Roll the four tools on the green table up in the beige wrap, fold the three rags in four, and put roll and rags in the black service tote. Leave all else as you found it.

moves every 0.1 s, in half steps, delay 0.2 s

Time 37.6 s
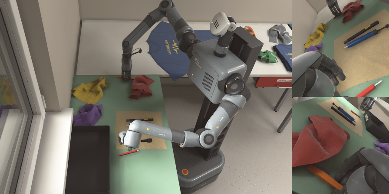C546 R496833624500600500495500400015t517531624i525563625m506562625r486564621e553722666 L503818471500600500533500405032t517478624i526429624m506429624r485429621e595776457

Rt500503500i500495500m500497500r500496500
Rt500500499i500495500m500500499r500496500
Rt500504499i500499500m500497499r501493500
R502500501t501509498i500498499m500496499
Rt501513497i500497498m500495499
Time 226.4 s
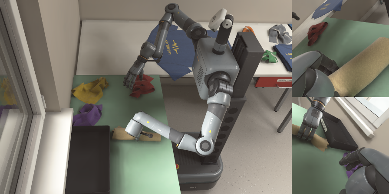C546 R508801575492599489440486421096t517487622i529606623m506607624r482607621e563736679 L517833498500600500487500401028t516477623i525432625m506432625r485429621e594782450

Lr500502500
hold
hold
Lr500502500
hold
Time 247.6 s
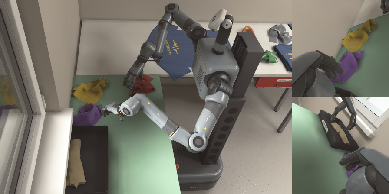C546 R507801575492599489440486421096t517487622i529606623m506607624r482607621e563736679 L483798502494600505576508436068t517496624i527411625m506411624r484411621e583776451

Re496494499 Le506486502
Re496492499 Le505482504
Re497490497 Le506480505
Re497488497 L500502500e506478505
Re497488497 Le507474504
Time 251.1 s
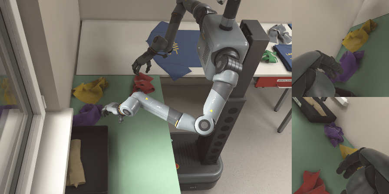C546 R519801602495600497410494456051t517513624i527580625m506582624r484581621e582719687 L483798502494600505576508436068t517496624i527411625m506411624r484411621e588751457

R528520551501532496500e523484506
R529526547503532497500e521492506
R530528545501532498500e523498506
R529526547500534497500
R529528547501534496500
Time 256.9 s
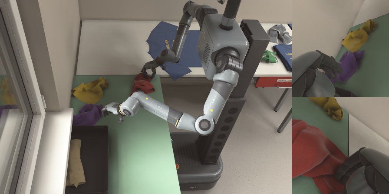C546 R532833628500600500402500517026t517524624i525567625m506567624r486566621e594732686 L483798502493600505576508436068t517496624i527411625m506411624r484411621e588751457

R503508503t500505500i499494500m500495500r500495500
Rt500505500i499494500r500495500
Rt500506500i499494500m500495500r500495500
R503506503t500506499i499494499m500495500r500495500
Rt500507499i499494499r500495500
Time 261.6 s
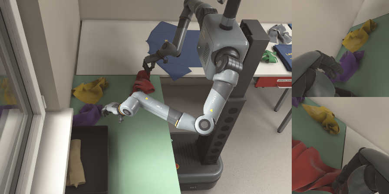C546 R530816625496600500401496512000t514541623i523545623m506554625r487548621e594722689 L483798502493600505576508436068t517496624i527411625m506411624r484411621e588751457

hold
hold
hold
hold
R498488493500498503500
R494474485501496506500
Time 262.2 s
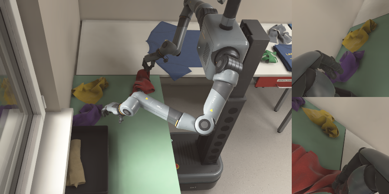C546 R529814624495600500401495511000t514541623i523545623m506554625r487548621e594721689 L483798502493600505576508436068t517496624i527411625m506411624r484411621e588751457

R489460478501494508500e490488500
R485452475501494511500
R483448470501494511500
R483448470500494510500
R484448472501492511500
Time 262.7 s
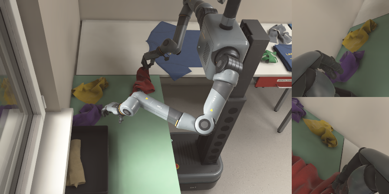C546 R526805619488599500401488506000t514541623i523545623m506554625r487548621e592719689 L483798502493600505576508436068t517496624i527411625m506411624r484411621e588750457

R484448472501492511500
R483448470501494511500
R484448469500494513500
R484450469500492513500
R481450466498492512500e507530495
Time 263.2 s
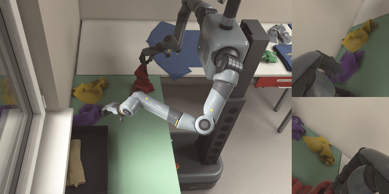C546 R521791611478597500403478500000t514541623i523545623m506554625r487548621e590718689 L483798502493600505576508436068t517496624i527411625m506411624r484411621e588751457

R479450465497492513500e543584486
R481452466499492514500e568624470
R482452472497494516500e570628452
R479450472497494516500e557616440
R477452471499494514500e536596437
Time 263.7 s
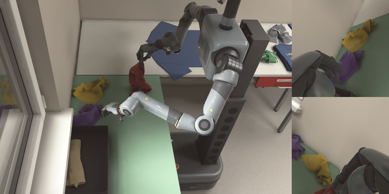C546 R516777602467594497406467493000t514541623i523545623m506554625r487548621e597734685 L483798502493600505576508436068t517496624i527411625m506411624r484411621e588751457

R477452468499494514500e514572442
R478452467497494516500e494548457
R480454468497492516500e477526474
R480452468499492514500
R480452468499492514500
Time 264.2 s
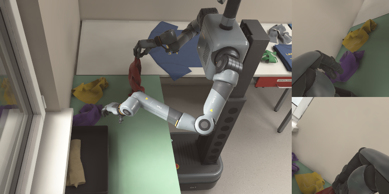C546 R509764593455589492412454489000t514541623i523545623m506554625r487548621e604757671 L483798502494600505576508436068t517496624i527411625m506411624r484411621e588751457

R480454468499492514500
R480454468499492514500
R480452468496494515500
R480452468496494515500
R480452468499492514500
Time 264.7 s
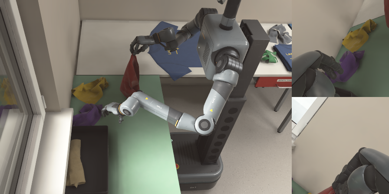C546 R503751584444582488420443484000t514541623i523545623m506554625r487548621e594760666 L483798502493600505576508436068t517496624i527411625m506411624r484411621e588751457

R481454469499492514500e458496489
R485464477497494510500
R490478487498496506500
R495490493
R500496497
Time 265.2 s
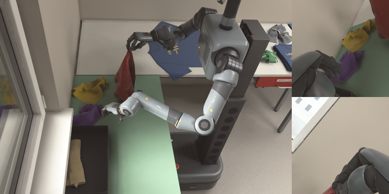C546 R498739576436575482427434481000t513541623i523545623m506554625r487548621e583760662 L483798502494600505576508436068t517496624i527411625m506411624r484411621e588751457

hold
hold
hold
hold
hold
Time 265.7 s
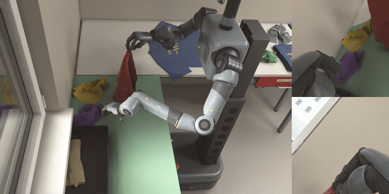C546 R498739576436575482428433480000t513541623i523545623m506554625r487548621e582760661 L483798502493600505576508436068t517496624i527411625m506411624r484411621e588751457

hold
hold
hold
hold
hold
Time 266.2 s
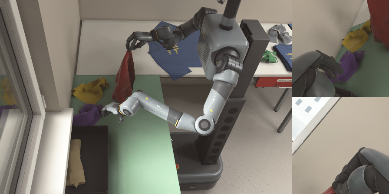C546 R498739576436575482428433480000t513541623i523545623m506554625r487548621e582760661 L483798502493600505576508436068t517496624i527411625m506411624r484411621e588751457

hold
hold
hold
hold
hold
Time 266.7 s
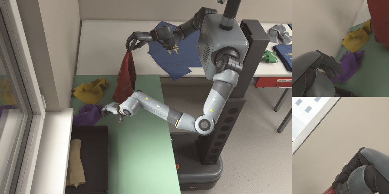C546 R498739576436575482428433480000t513541623i523545623m506554625r487548621e582760661 L483798502493600505576508436068t517496624i527411625m506411624r484411621e588751457

hold
hold
hold
hold
hold
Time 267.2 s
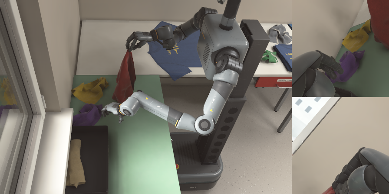C546 R498739576436575482428433480000t513541623i523545623m506554625r487548621e582760661 L483798502493600505576508436068t517496624i527411625m506411624r484411621e588751457

hold
hold
hold
hold
hold
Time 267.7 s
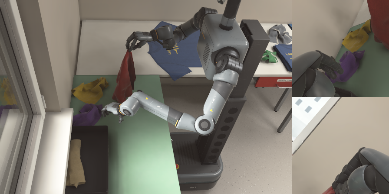C546 R498739576436575482428433480000t513541623i523545623m506554625r487548621e582760661 L483798502493600505576508436068t517496624i527411625m506411624r484411621e588751457

hold
hold
hold
hold
hold
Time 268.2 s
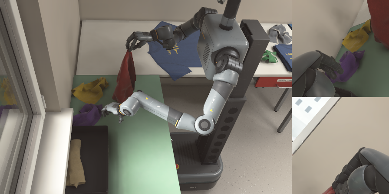C546 R498739576436575482428433480000t513541623i523545623m506554625r487548621e582760661 L483798502493600505576508436068t517496624i527411625m506411624r484411621e588751457

hold
hold
hold
hold
hold
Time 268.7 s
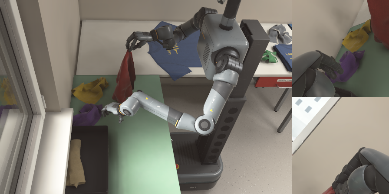C546 R498739576436575482428433480000t513541623i523545623m506554625r487548621e582760661 L483798502493600505576508436068t517496624i527411625m506411624r484411621e588751457

R500496500502502501500 L505496504504496498500t500496500i500504500m500504500r500504500
R496492499502504501500 L508492509509492495500
R494486498499506502500 L510490513514488493500t500498500i500501500m500501500
R495484496499506502500 L512488517518486491500t500489500i500505500m500503500r500501500
R495484496500506500500 L515486520518484491500t500498500i500501500m500501500
R494482495500506500500 L516486518518484491500t500492500i500505500m500503500
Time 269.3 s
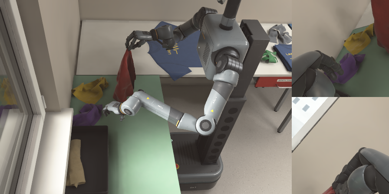C546 R497736576435574484428433483000t514541623i523545623m506554625r487548621e580761659 L485797505497599512581510442062t517492624i527414625m506414624r484415621e589751457

R494482495500508503500 L516486518519484490500t500504500i500499500m500499500
R493482496500508503500 L514486517519484490500m500499500
R493484496500508500500 L515486520518484491500m500499500
R493484496500506500500 L515488520518484491500
R494482498500506503500 L515486520518484491500
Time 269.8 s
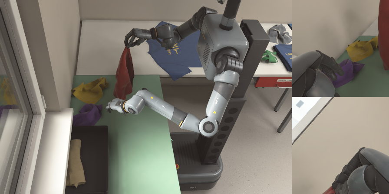C546 R495732575433573489428432487000t514541623i523545623m506554625r487548621e574762655 L489793510502596529590511457058t517490624i527416625m506415624r484415621e593754458

R494482498500508503500 L516486518519484490500
R494484495499508502500 L514486517519484490500
R494482495499506502500 L516488518518484491500
R494482495502506501500 L516488518518484491500
R493482496502508501500 L516488518518484491500
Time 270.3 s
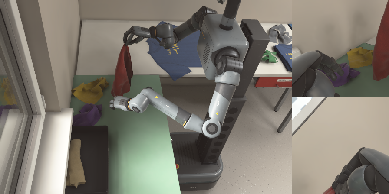C546 R493727574431572493428431493000t514541623i523545623m506554625r487548621e569761649 L493789516505589546596508473059t517491624i527416625m506415624r484415621e598758459

R493484496499508502500 L513488519519484492500
R494484498499508502500 L513490519521486494500
R495484496500508500500 L513492519520486498500
R494484495502508501500 L512494520518484500500
R493484496502506501500 L512494520521484499500
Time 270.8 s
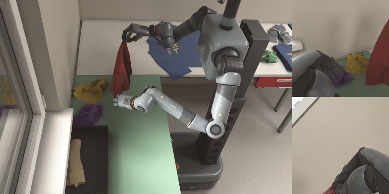C546 R491723573430572498428430498000t514541623i523545623m506554625r487548621e563761644 L497785521503579561599505489059t517491624i527416625m506415624r484415621e604762462

R493486496500506500500e480488486 L512494520523484501500
R493486496500508500500 L512494520520484501500
R494486495500508500500 L511494522520486501500
R494486495499508502500 L509494520520486501500
R494486495499508502500 L510494519522484502500
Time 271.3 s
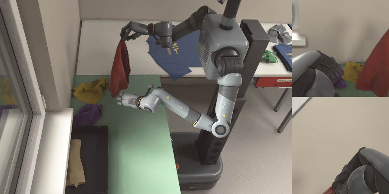C546 R489719572430571503429430502000t514541623i523545623m506554625r487548621e558758639 L500783527492566575600506505059t517491624i527416625m506415624r484415621e613767469

R494484495502508501500 L512494520522484502500
R493484496502508501500 L512494523521484499500
R493486496500506500500 L511494522521486499500
R493486496500508500500 L511494522520486501500
R494484495500508500500 L511496522520484501500
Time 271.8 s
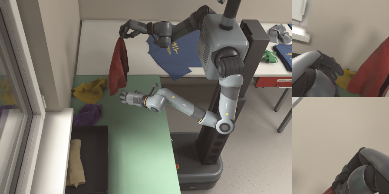C546 R487715571430571508430429507000t514541623i523545623m506554625r487548621e553756633 L502781533480550584598504521059t517491624i527416625m506415624r484415621e622773480

R495484496499508502500 L511496522520484501500
R496488499 L510496516516488500500
R497492497502504501500 L507496511510492500500
hold
R498500499500500500500
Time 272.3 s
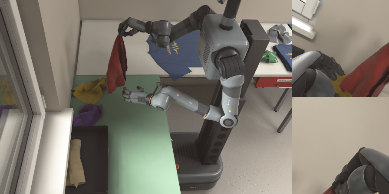C546 R486711570430570512431429512000t514541623i523545623m506554625r487548621e550753629 L504779538469536588594500534059t517491624i527416625m506415624r484415621e630776493

hold
hold
hold
hold
hold
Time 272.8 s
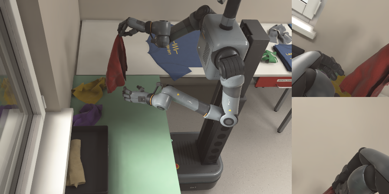C546 R485711570430570512431429512000t514541623i523545623m506554625r487548621e549753628 L504779539468535588594500534059t517491624i527416625m506415624r484415621e631776495

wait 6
L502500501
L501500508502498501500t500494500i500505500m500506500r501506500
L500500516502496501500t500489500i499511500m500512500r501512500e505502517
L501502524500492500500t500489500i499511500m500512500r501512500e506502521
L502502530500490500500t500498500i500501500m500501500r500505500e507502529
L502502533500490500500t500488498i500506499m500503500r500504500e508502535
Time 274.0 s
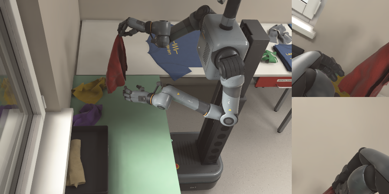C546 R485711570430570512431429512000t514541623i523545623m506554625r487548621e549753628 L504779540466534588593500536050t517486624i527420625m506420624r484420621e632776497

L502500533500490500500t500498500i500504500m500503500e508502538
L502502533500490500500t500499500i500502500m500502500e507500539
L500502531500490500500t501491498i499507499m500504499e508500540
L500502531500490500500t499500500i500501500m500501500e507498542
L502502533501490498500t500501500e508496540
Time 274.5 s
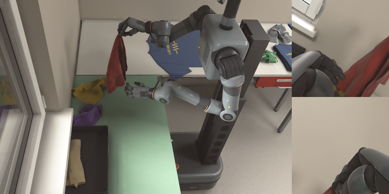C546 R485711570430570512431429512000t514541623i523545623m506554625r487548621e549753628 L504779547459534585590500543032t517477623i526429625m506427624r485428621e634776506

L499504533502492501500e502496533
L493506531502494501500e495500525
L488508527i500499500e487502513
L485510524e482504503
L485510524e480504499
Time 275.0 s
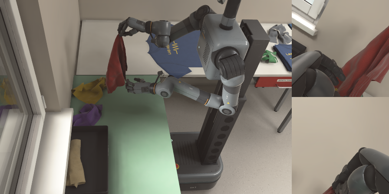C546 R485711570430570512431429512000t514541623i523545623m506554625r487548621e549753628 L504781557452534581586500551032t517477623i526430625m506429624r485429621e635776515

L485510524e480504499
L489506520e484504500
L493506512e490502500
L498502506
hold
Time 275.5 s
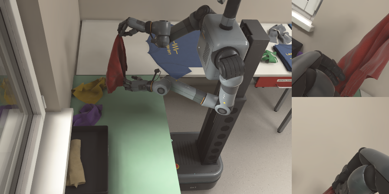C546 R485711570430570512431429512000t514541623i523545623m506554625r487548621e549753628 L500783563452534581586500552032t517477623i526429625m506429624r485429621e630777516

hold
hold
hold
L496502502
L489504504e487504494
L485504506e481504492
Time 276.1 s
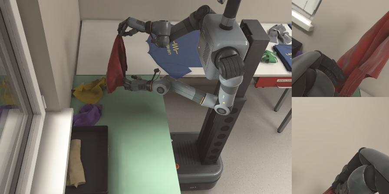C546 R485711570430570512431429512000t514541623i523545623m506554625r487548621e549753628 L500783564452534581586500552032t517477623i526429625m506429624r485429621e629777516

L484506507497500500500e480504496
L486506511e480502502
L487508515e483502505
L490508518e485500509
L490508518e487500510
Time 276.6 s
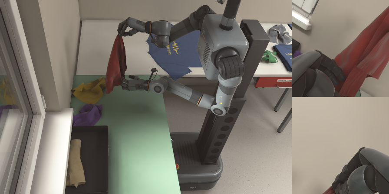C546 R485711570430570512431429512000t514541623i523545623m506554625r487548621e549753628 L495785566452534580586500552032t517477623i526429625m506429624r485429621e625778515

L490506518e487500510
L490506518e488500508
L494506513e489500504
L495504509e493500499
hold
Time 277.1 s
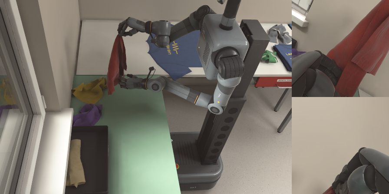C546 R485711570430570512431429512000t514541623i523545623m506554625r487548621e549753628 L493787571452534580586500552032t517477623i526429625m506429624r485429621e621778517

hold
hold
hold
hold
hold
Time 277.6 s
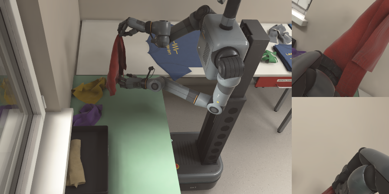C546 R485711570430570512431429512000t514541623i523545623m506554625r487548621e549753628 L492787572451534580586500552032t517477623i526429625m506429624r485429621e620778517

hold
hold
hold
hold
hold
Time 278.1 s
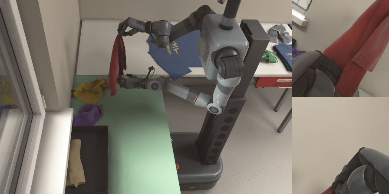C546 R485711570430570512431429512000t514541623i523545623m506554625r487548621e549753628 L492787572451534580586500552032t517477623i526429625m506429624r485429621e620778517

hold
hold
hold
hold
hold
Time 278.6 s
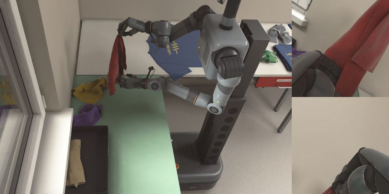C546 R485711570430570512431429512000t514541623i523545623m506554625r487548621e549753628 L492787572451534580586500552032t517477623i526429625m506429624r485429621e620778517

Lt500498500i500503500m500503500r500503500
Lt500496500i499506500m500505500r500505500e496502489
L498500499r500505500
Lt500496500i499506500m500505500r500505500e493502486
Lt500497500i499506500m500505500r500505500
L498500499t500497500i499506500m500505500r500505500
L498498499t500497500i499506500m500505500r500505500
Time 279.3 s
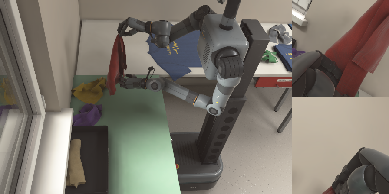C546 R485711570430570512431429512000t514541623i523545623m506554625r487548621e549753628 L492788572452534580586500552021t517473623i525436625m506435624r486435621e619778515

Lt500496500i499506500m500505500r500505500
L498500499t500496500i499506499m500505500r500506500
L498500499t500496500i499507499m500505500r501506500
Lt499496500i499506500m500505500r501506500
Lt499496500m500505500r501506500
